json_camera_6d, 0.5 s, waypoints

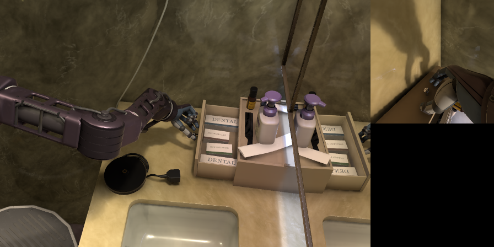R 25 24 1257, 68 67 30, 10 -49 87, 48, tips 13 9 105, 20 70 106, 5 69 105, -8 34 55, -18 33 50. Camera 964, 4 -71 -70
{"arm": {"position": [0.025, 0.024, 1.257], "rotation": [-0.730, 0.557, 0.396, 0.098, -0.488, 0.867], "gripper": 0.048, "thumb": [0.013, 0.009, 0.105], "index": [0.020, 0.070, 0.106], "middle": [0.005, 0.069, 0.105], "ring": [-0.008, 0.034, 0.055], "little": [-0.018, 0.033, 0.050]}}

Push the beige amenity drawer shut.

{"arm": {"position": [0.094, 0.031, 1.254], "rotation": [-0.730, 0.556, 0.397, 0.099, -0.488, 0.867], "gripper": 0.049, "thumb": [0.013, 0.008, 0.105], "index": [0.020, 0.069, 0.106], "middle": [0.005, 0.069, 0.105], "ring": [-0.008, 0.034, 0.055], "little": [-0.018, 0.033, 0.050]}}
